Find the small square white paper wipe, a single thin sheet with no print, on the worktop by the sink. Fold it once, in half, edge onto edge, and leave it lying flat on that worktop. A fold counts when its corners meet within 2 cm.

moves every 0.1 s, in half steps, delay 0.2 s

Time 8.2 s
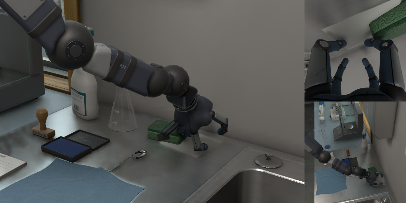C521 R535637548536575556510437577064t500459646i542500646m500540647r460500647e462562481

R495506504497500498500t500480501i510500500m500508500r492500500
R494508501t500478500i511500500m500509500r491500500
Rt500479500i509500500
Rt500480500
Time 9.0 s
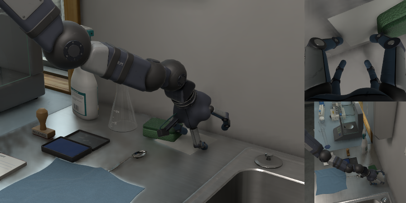C521 R535636550538575554509439579085t500450646i557500646m500551647r449500647e460563483

R496484485t500478500i500500501m500503500r497500500
R495466486i500500501
R492450494499500502500t500486498i504500500m500507499r493500499
R486454512492506504500t500501500i506500500m500509500r491500500
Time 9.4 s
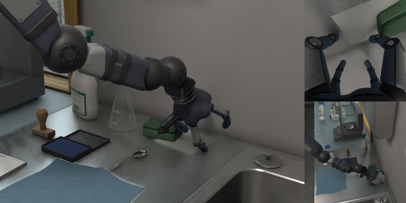C521 R535632548538576553509440579106t500430646i556500647m500553647r447500647e458565480

R474470528485512511500t500507501i507500500m500509500r491500500
R462476539482514514500t500510502
R456472537481514516500
R445470534483514517500
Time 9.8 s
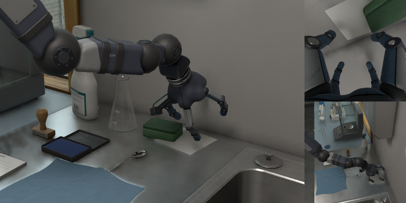C521 R530625551536581545517447583113t500432646i561500647m500561647r439500647e455566483

R441470533487514515500t500501500
R436472530490514517500
R440474528491512516500
R452478522493510512500
